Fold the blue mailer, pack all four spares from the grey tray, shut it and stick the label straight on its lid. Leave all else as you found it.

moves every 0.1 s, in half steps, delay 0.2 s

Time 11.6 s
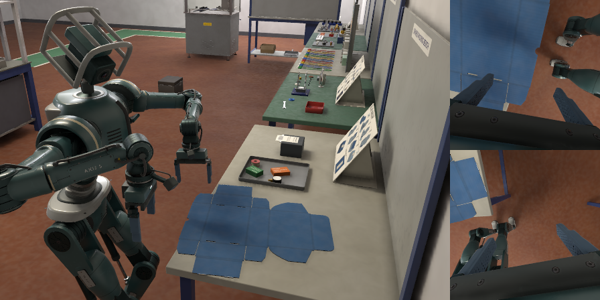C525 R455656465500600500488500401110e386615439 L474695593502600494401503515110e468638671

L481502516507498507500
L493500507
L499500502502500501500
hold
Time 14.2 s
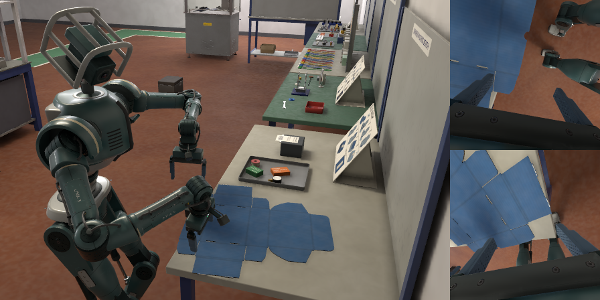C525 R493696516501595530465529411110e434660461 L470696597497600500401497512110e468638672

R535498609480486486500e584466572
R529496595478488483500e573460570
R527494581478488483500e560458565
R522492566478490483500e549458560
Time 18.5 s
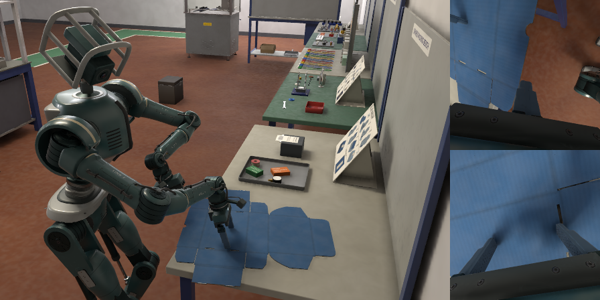C525 R513725546527596496488499401109e457655487 L464721588545589494411545511000e467660660

R498540489 L504514498501498496500
R498544489 L505530496500498493500
L506542495500496490500
L509546494499496487500
L516540494499498487500e495518487
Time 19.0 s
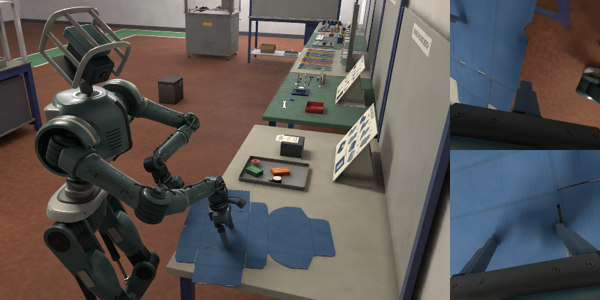C525 R513725546527596496488499401109e457655488 L465725587548587495413549510000e466663658

L525526495498498489500e500506493
L527514496
L522504496499500497500
L518488498
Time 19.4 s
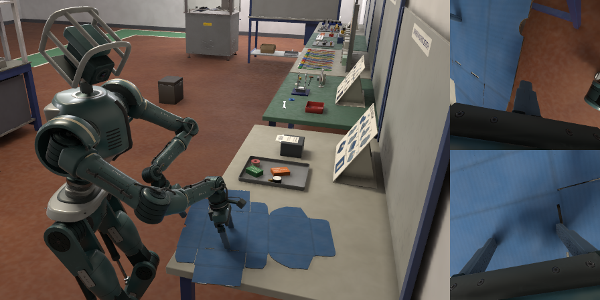C525 R513725546527596496488499401109e457655488 L468732587557582495418557507000e465666656

L513476499
L513470499500500507500
L517466497501500513500
L524462497502500518500
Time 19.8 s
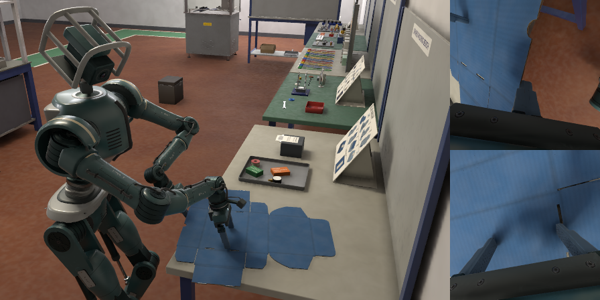C525 R513725546527596496488499401109e457655488 L470729586557582495418557508000e466663657

L529458496502500521500
L536452493501500523500
L543454493501500523500
R495544489 L551460493504500527500
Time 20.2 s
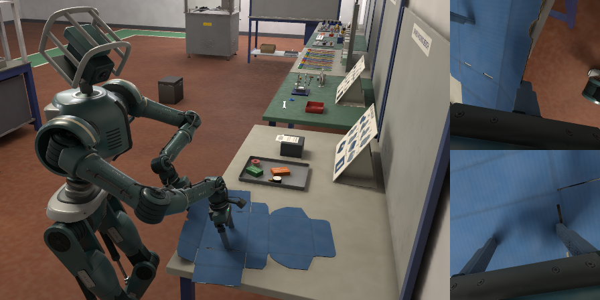C525 R513725546527596496487499401109e457655488 L473721586544590496411544509000e469656660

L555468494503500531500
L556478492502498536500
L553490493504498537500
L559502492502500536500e515482479
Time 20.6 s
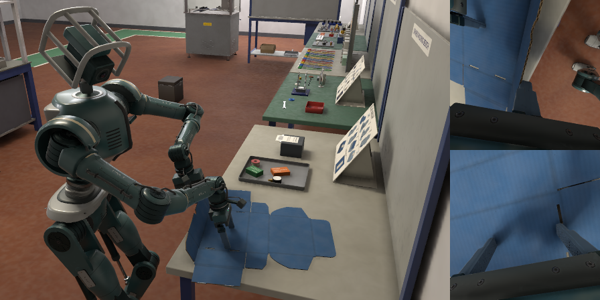C525 R513725546527596496487499401109e457655488 L482713585524597498403524510000e472648660

L566512492501500530500
L562524494500500517500
L548528497
L512516501
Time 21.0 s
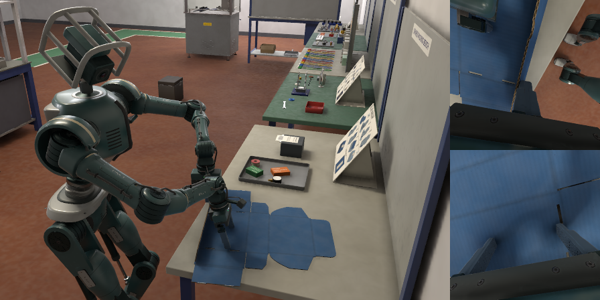C525 R513725546527596496487499401109e457655488 L493713584501600500400501510000e475646655

L474502506499496497500
L446500511494492491500
L437506515489486485500
L438512516484482481500
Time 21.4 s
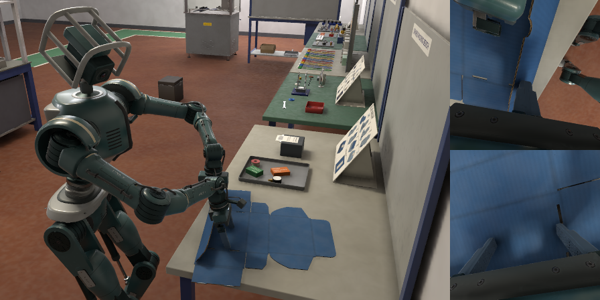C525 R513725546527596496487499401109e457655488 L492714584502600498400502508000e473647658

L443514516480480479500
L455514520476480481500
L471514524472480484500
L488516528470482487500
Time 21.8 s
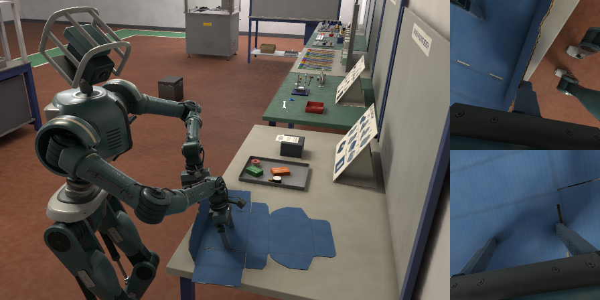C525 R513725546527596496487499401109e457655488 L479716588518598487402517494000e465651671

L500516529469484488500
L504516529469484488500
L506516531469484488500
L512518535471486490500
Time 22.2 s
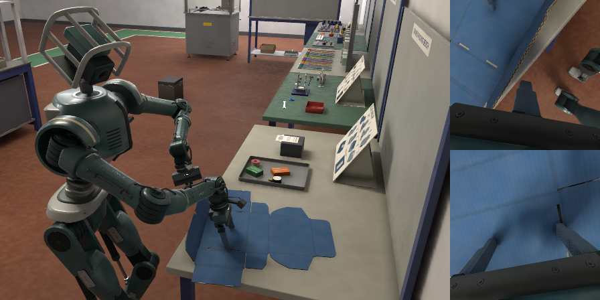C525 R513725546527596496487499401109e457655488 L476719594531590469406524476000e451653685

L519520540477488494500
L532516541486488500500
L543510537489486505500
L546498524490480510500e501482506
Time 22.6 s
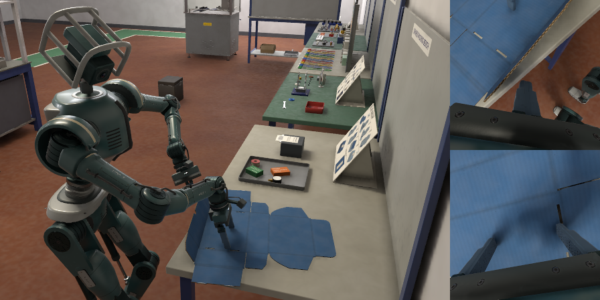C525 R513725546527596496487499401109e457655488 L478722602540581456411524462000e439650694

L543490512490472515500e511488498
L539486503491468516500
L539486496493468517500
L538490490495468521500
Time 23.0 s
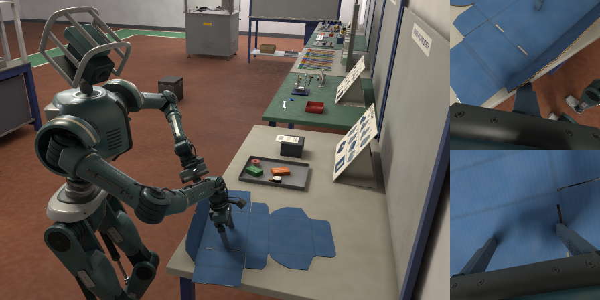C525 R513725546527596496487499401109e457655488 L487721607541580457417513446000e440648695

L538492487497470525500
L536496483498472528500
L536500479498474528500
L533504474500474529500
